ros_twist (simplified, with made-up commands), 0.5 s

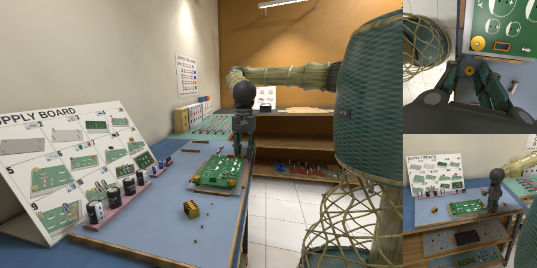R 516 -63 43, 0 0 -100, 91 -42 0, 33. Base. Camera 627 648 300, 7 -97 -24, -100 -6 -5

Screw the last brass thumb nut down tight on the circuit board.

twist: {linear: {x: 0.000, y: 0.001, z: 0.000}, angular: {x: 0.00, y: 0.00, z: 0.00}}
gripper: {position: 0.012}
cmd_vel: {linear: {x: 0.000, y: 0.000}, angular: {z: 0.000}}
